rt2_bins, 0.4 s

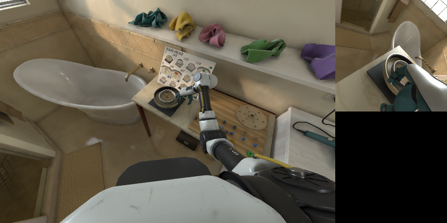R 530 -170 956, -2 2 -100, 39 92 1, 48, tips 15 14 125, 23 77 126, 6 78 125, -10 40 66, -22 39 59. Base. Head -6 56. Camera 63 -11 1548, 56 -6 -83, -11 -99 0

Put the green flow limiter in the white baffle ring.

0 73 73 120 127 127 179 134 128 130 128 128 128 128 128 127 128 128 128 128 128 128 128 128 128 128 128 128
